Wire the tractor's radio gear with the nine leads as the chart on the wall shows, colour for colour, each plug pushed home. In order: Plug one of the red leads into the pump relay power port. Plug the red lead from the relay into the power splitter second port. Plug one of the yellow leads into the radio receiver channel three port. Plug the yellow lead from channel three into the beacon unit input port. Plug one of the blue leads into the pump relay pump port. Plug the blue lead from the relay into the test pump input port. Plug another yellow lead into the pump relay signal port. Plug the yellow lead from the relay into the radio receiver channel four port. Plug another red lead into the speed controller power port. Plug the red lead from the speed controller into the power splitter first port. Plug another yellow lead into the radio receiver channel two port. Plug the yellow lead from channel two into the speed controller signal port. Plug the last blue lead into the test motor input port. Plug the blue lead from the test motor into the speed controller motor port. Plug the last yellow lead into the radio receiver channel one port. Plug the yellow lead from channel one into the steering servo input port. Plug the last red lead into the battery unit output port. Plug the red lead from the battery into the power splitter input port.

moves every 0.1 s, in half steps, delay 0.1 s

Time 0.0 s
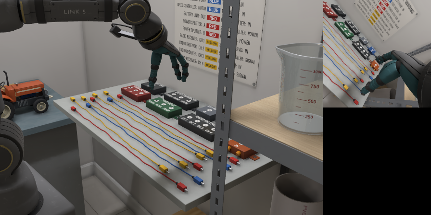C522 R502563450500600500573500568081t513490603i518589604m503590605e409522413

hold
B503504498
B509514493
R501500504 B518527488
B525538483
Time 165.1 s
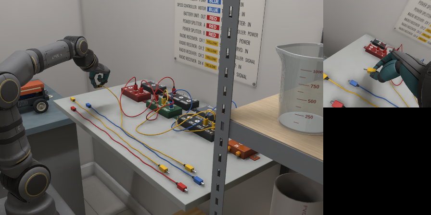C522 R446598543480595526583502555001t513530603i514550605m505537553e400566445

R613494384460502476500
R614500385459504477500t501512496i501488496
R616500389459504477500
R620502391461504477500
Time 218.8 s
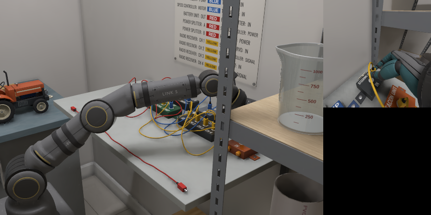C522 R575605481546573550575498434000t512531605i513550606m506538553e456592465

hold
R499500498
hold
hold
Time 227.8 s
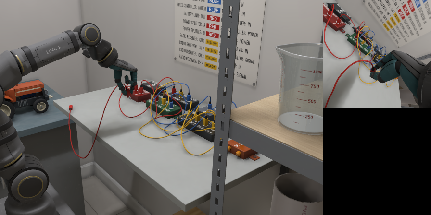C522 R470589511506600500591495542001t513529604i514548605m506538553e394567444

R461500642529502512500
R470500644529502512500
R478500646530502514500
R490502645530504514500
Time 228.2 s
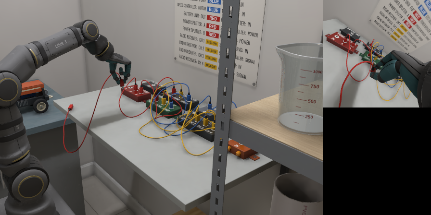C522 R464589537498599517592495539001t513529604i514548605m506538553e403566451

R502500646530504514500
R520500647529504512500
R536502643529504512500
R558506636531504511500
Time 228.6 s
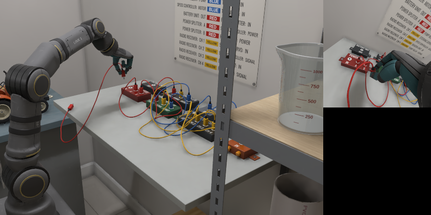C522 R465589563491594533593496536001t513529604i514548605m506538553e418569465

R574510628532504513500
R587522615532504513500
R590536601531504511500
R587554582531504511500
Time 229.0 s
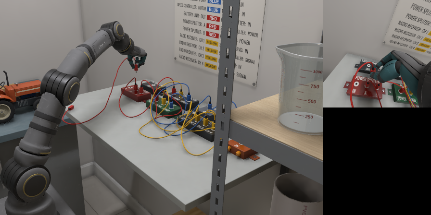C522 R477592584484586549594498533001t513529604i514548605m506538553e431580482

R578566564530504509500
R564570544528506510500
R550566529525504510500
R533550517520504509500
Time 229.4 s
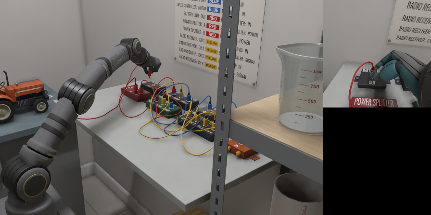C522 R488603594480575563595500530001t513529604i514548605m506538553e438587487

R519536507515502505500t502511497i502488496
R508518502t502506498i501493497
Rt502505499i501494498
hold
